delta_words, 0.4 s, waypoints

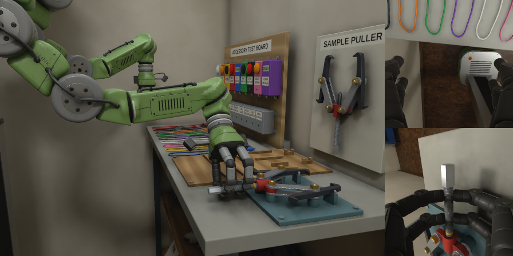R 88 241 556, 16 75 -65, -18 67 72, 5, tips 19 -11 129, 18 11 129, -18 11 129, -18 -11 128. L -186 140 1194, 0 100 0, 31 0 -95, 126, tips 18 74 147, 18 -74 147, -18 -74 147, -18 74 147. Base. Camera 259, 0 18 98, 100 1 0

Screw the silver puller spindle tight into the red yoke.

R left 2 down 2 away 10 tipaway 52 tipleft 13 close 5t500507496i500487492m500488493r500512494 L left 1
